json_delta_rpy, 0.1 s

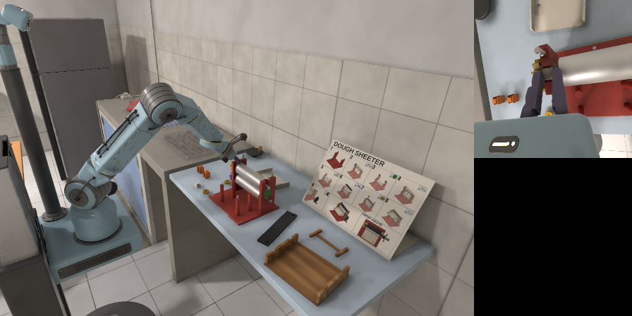R 650 -35 168, 70 7 -71, 0 -99 -10, 14. Base. Camera -29 -1004 752, 51 74 -44, 82 -57 1

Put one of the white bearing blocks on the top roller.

{"arm": {"grip": 0.38}}
